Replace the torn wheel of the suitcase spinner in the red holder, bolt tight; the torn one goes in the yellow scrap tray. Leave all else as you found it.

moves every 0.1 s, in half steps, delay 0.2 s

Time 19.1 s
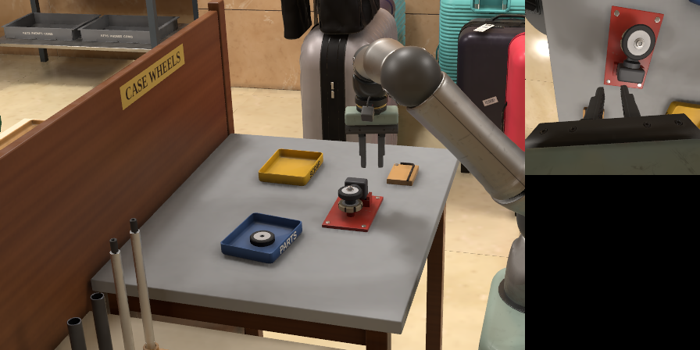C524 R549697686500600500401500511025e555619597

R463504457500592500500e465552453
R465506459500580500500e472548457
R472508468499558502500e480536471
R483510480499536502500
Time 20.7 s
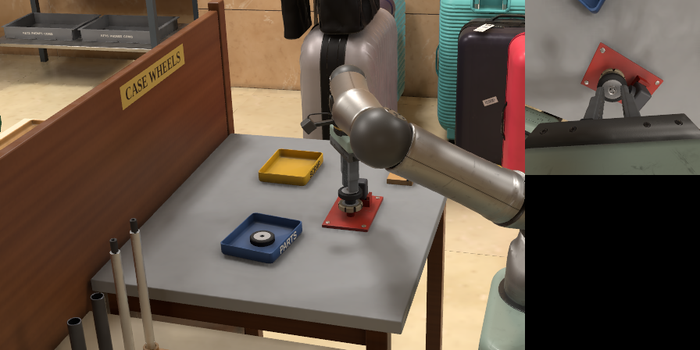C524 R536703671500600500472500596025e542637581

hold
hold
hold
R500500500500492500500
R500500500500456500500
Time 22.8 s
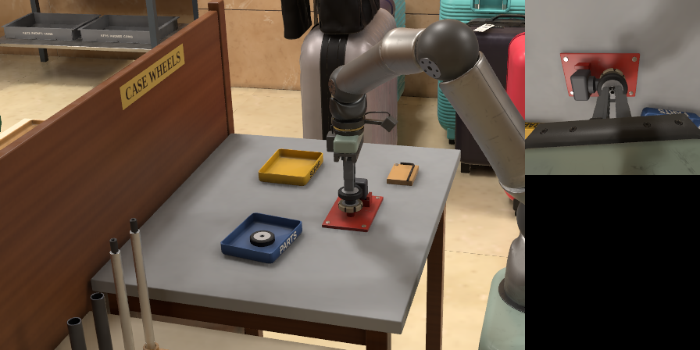C524 R536703671500600500487500401008e572606597

R502500501500398500500e526488523
R502500501500398500500
R502500501500398500500
R502500501500398500500
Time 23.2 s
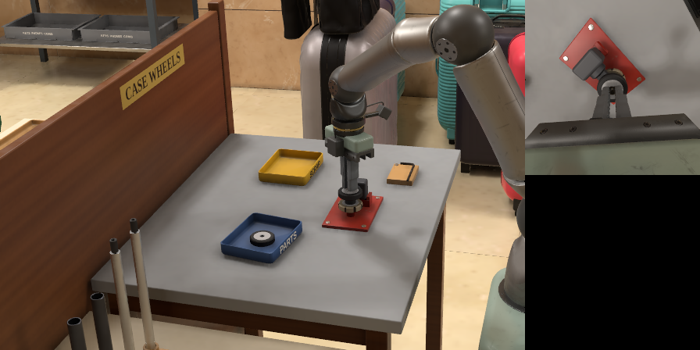C524 R536703671500600500561500421008e579602603

R502500501500398500500e514494515
R501500503500398500500
R501500503500406500500
R501500503500442500500
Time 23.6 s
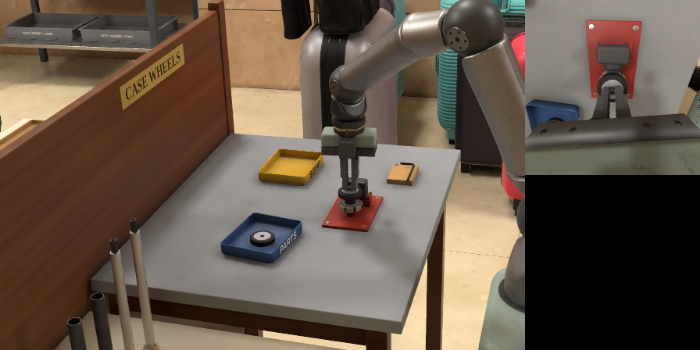C524 R536703671500600500599500488008e584600608

hold
R502500501502498501500
hold
hold
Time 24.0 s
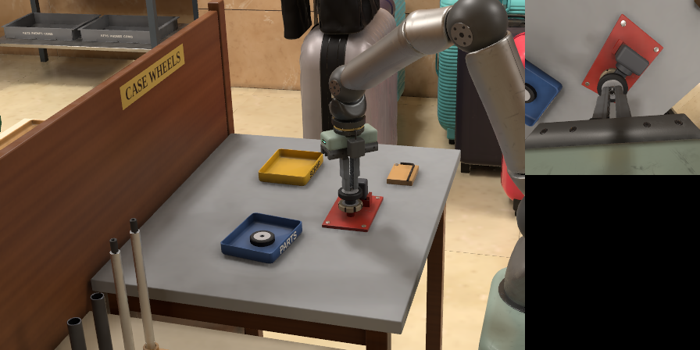C524 R536703671500600500594500534008e586600610

R501500503501502498517
hold
hold
hold
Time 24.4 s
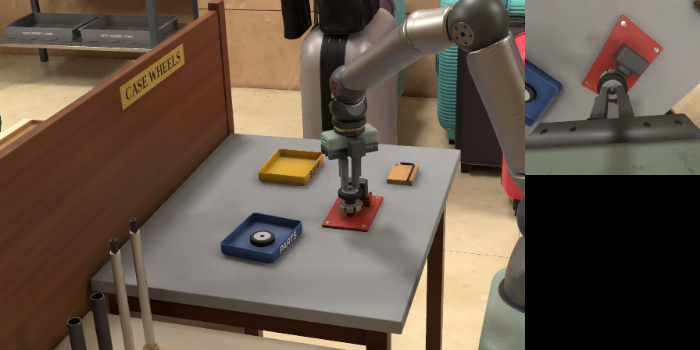C524 R536703671500600500594500534014e586599610

R500500500500508500500
R500500500500544500500
R501500498500584500500e484506484
R500500500500602500500
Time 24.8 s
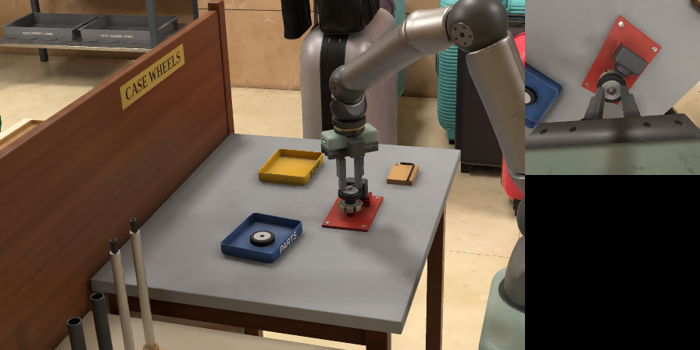C524 R536703671500600501596500526025e586600610

R498500499499604502500
R500500500499604502500e479508481
R501502498500604500500
R500500500500604500500
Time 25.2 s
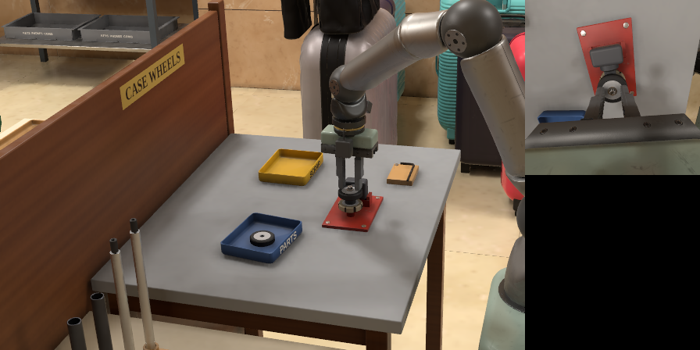C524 R536703671500600500588500452025e583601606

R501500503500604500500e472514476
R500500500500604500500
R499500497498604499500e465518472
R500500500500604500500
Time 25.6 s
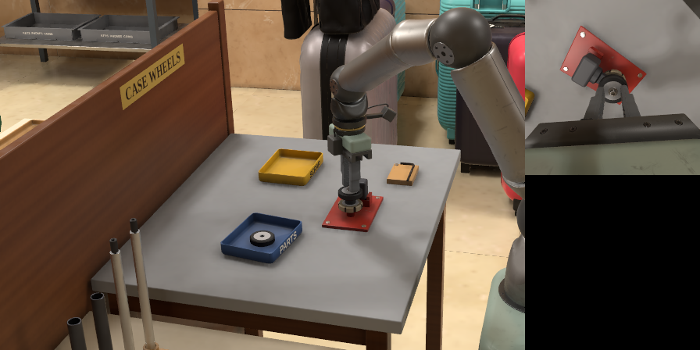C524 R536703671500600501526501403025e577603601

R498502499500604500500e460526468
R500500500500604500500
R500500500500602500500e457532470
R500500500500604500500
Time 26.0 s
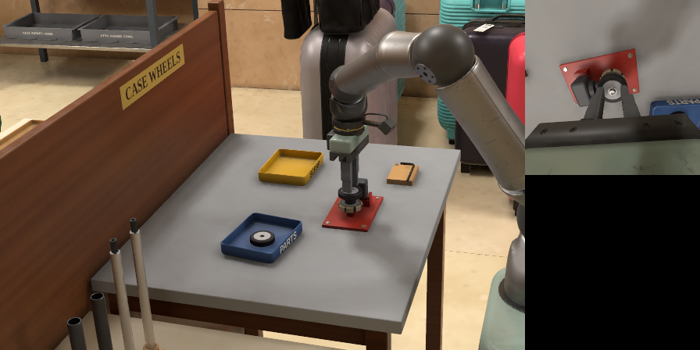C524 R536703671500600500457500410025e569608595

R500502500500604500500e455540471
R500500500499602502500
R500500500499602502500e457544476
R502500501500604500500
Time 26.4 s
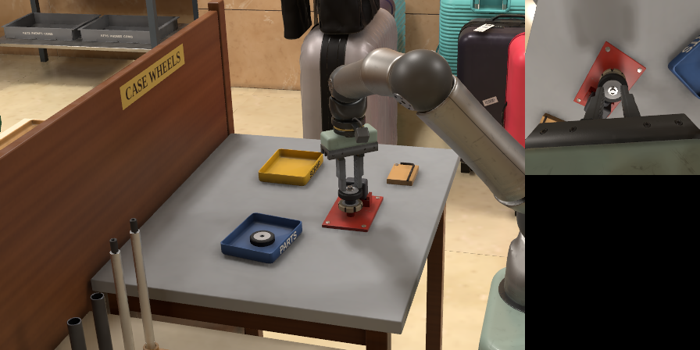C524 R536703671500600500402500478025e559616588

R500502500500604500500
R500500500500604500500e461550485
R500500500500604500500
R499502502500604500500e463552490
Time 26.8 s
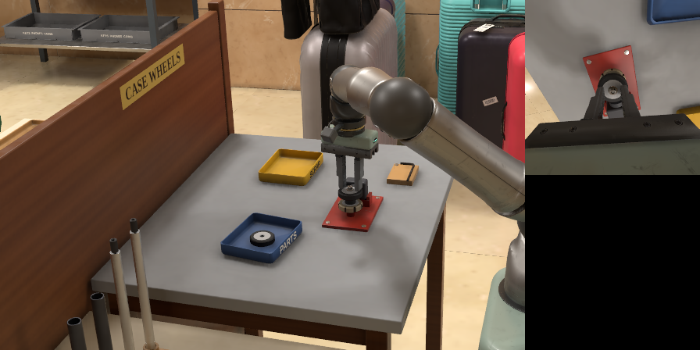C524 R536703671500600500416500555025e550625583

R502500501500604500500
R500500500500600500500e470548495
R500500500499590502500
R500502500499558502500
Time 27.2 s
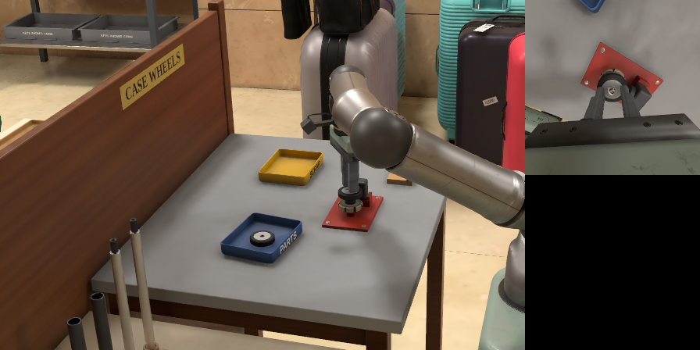C524 R536703671500600500482500598025e542637581

R501500498500524500500
hold
hold
R500500500500500500475
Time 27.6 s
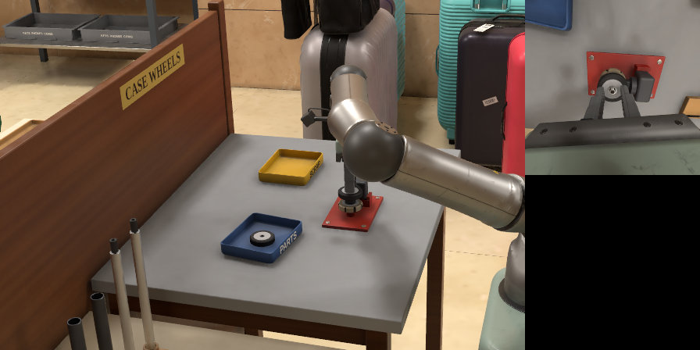C524 R536703671500600500518500598025e538643580

hold
hold
hold
R500502500500492500500
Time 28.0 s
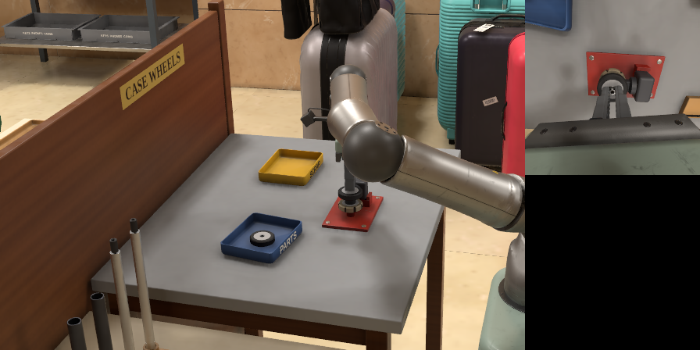C524 R536703671500600500518500598008e538643580

R500502500500456500500e508486501
R500500500500416500500
R500502500500398500500e528454505
R501502498500396500500
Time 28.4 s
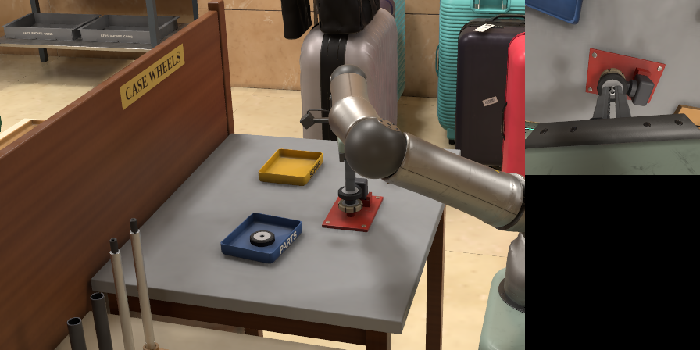C524 R536703671500600500504500600008e539641580

R501502498501394498500
R501502498498396499500e534454513
R501502498498396499500
R501502498499396497500
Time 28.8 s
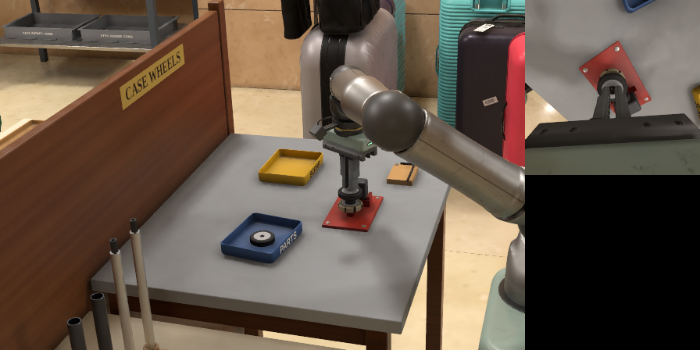C524 R536702671500600501424499565008e546630582

R501502498499396497500e540454521
R501502498498394499500
R501502498500396500500e545456525
R503502499500396500500
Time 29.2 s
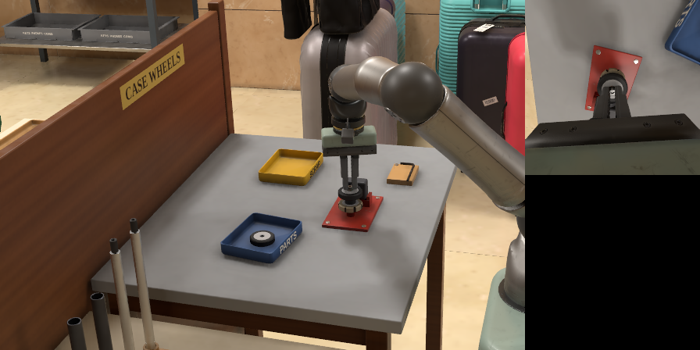C524 R536702671500600501400501491008e555620586

R503502499498396499500e543464530
R503502499498396499500
R503502499501396498500e541470530
R503502499500396500500
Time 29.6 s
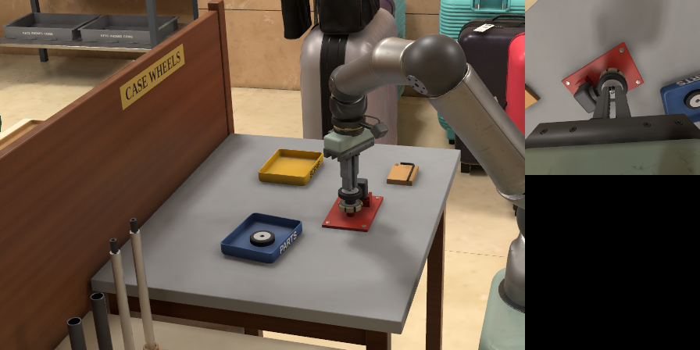C524 R536702671500600500438500422008e565611592

R503502499498396499500e536476530
R503502499499396497500
R503502499501396498500
R503502499500396500500e528486524
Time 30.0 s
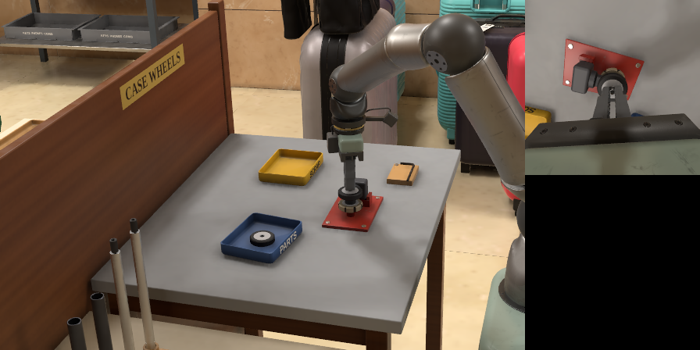C524 R536702671500600500513500401008e574605599

R503502499500396500500
R502502501500396500500
R502502501498396499500
R502502501501396498500e514494515
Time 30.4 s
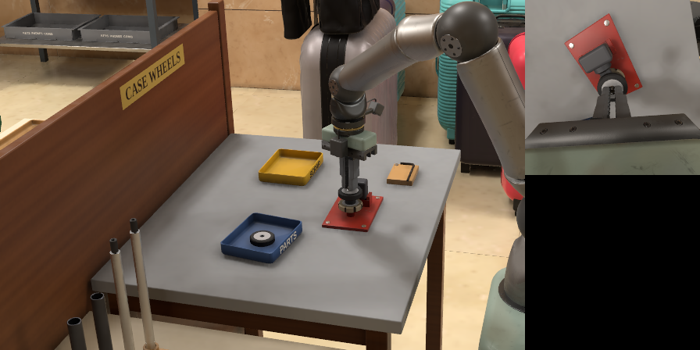C524 R536702671500600501574500433008e580601604

R502502501500396500500
R502502501500402500500
R502502501500440500500
hold
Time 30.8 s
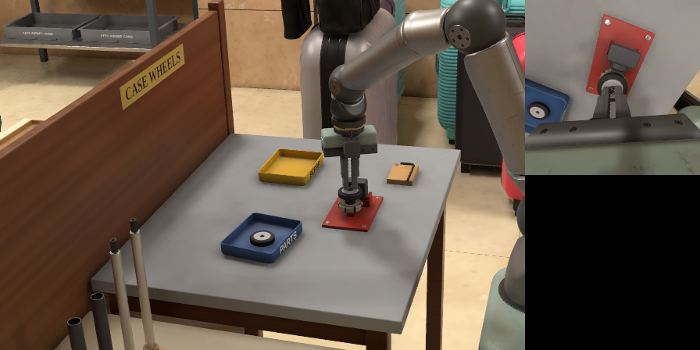C524 R536702671500600500600500507008e584600608

hold
hold
R502502501500500500517
hold
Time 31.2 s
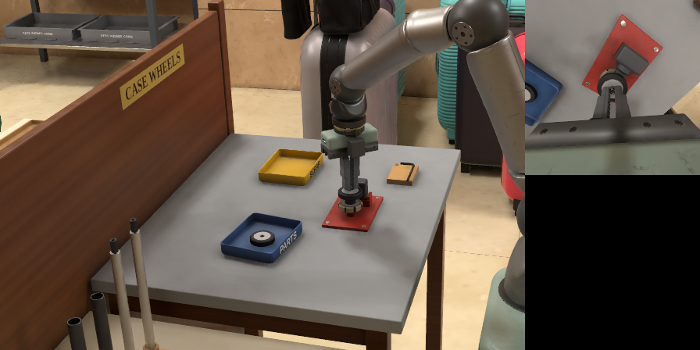C524 R536702671500600500594500533008e586599610

hold
hold
R500500500500524500500
R500500500500568500500e485504487
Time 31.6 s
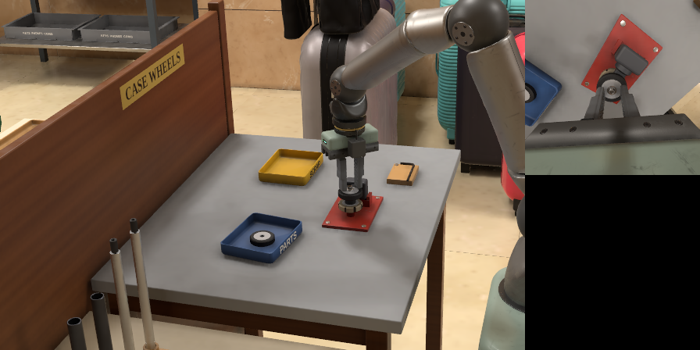C524 R536703671500600500594500534025e586599610

R498500499500596500500
R498500499500602500500
R500500500500604500500
R500500500500604500500e476510478
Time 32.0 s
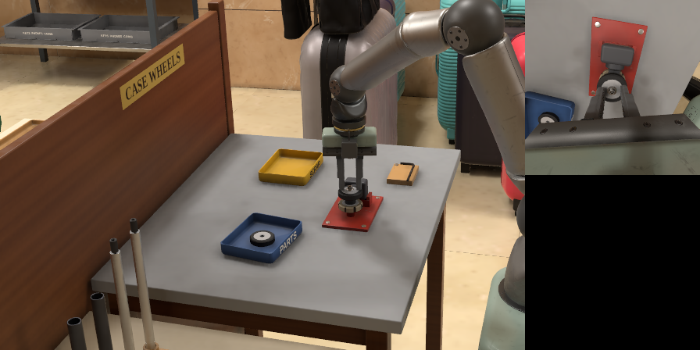C524 R536703671500600500598500480025e584600608

R500500500500604500500
R500500500500604500500
R500500500500604500500e471516474
R500500500500604500500
